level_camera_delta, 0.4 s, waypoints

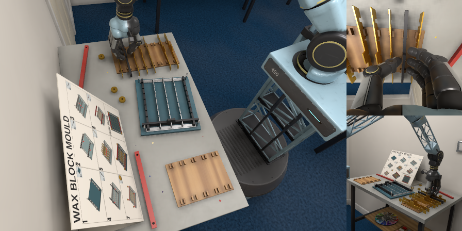R -126 756 764, -5 100 -2, -95 -5 -31, 13, tips 0 -19 176, 30 16 178, 0 17 178, -30 17 178. Camera 1610, 10 86 51, 99 -11 0

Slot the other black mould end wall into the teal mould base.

R500507501500500500499t500500500i500500500m500501500r500500499
